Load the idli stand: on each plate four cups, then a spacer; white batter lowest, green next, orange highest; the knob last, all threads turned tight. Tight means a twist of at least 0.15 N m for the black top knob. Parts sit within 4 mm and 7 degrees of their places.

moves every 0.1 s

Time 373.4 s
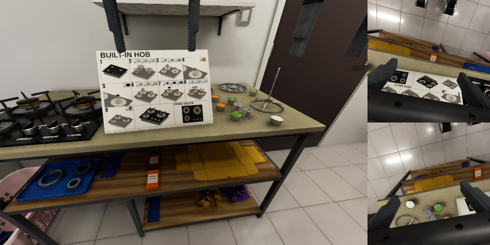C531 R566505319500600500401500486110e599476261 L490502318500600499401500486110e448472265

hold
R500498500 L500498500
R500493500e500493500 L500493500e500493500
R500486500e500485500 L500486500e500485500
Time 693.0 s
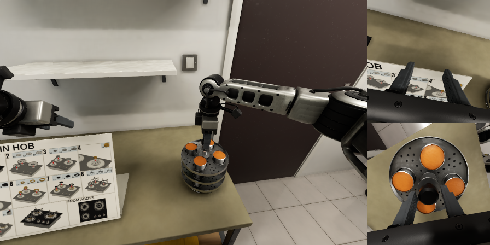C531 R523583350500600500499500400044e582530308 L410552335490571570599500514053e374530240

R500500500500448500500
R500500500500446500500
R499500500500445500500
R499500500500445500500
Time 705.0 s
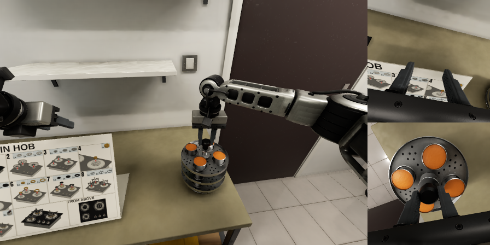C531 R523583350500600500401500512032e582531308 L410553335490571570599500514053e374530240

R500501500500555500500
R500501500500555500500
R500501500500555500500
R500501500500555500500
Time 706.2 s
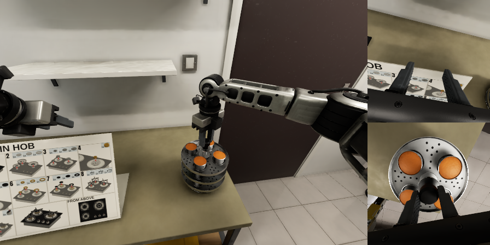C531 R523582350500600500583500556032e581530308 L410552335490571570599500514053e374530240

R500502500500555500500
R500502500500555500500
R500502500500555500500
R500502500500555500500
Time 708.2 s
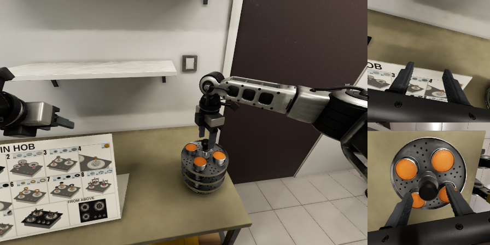C531 R523580349500600500536500407060e582529308 L410553335490571570599500514053e374530240

R505484485500496500500
R508487474500494500500
R511490464500492500500
R513490456500491500500
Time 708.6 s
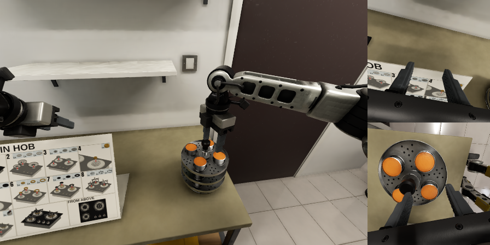C531 R527574337500600500545500411060e589527305 L410553335490571570599500514053e374530240

R514490454499490500500
R513491457499490500500
R511492463499492500500
R508494472499494500500
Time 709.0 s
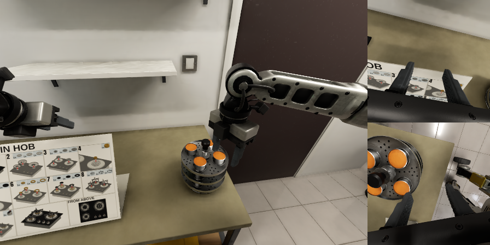C531 R532570320500600500556500417060e599526299 L410553335490571570599500514053e374530240

R506496481500496500500
R503498490
hold
hold
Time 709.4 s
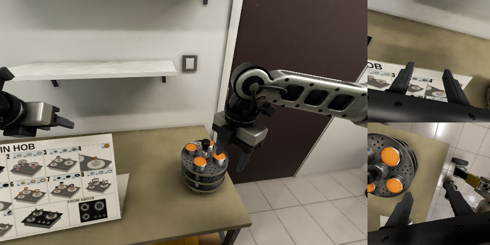C531 R533570316500600500558501419060e602526297 L410553335490571570599500514053e374530240

hold
hold
hold
hold
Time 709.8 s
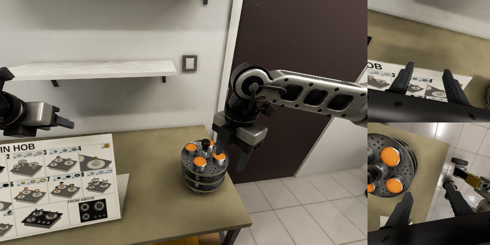C531 R533570316500600500558500419060e602526297 L410553335490571570599500514053e374530240

hold
hold
hold
hold
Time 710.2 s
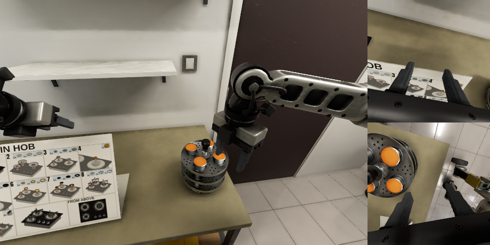C531 R533570316500600500558500419060e602526297 L410553335490571570599500514053e374530240

done
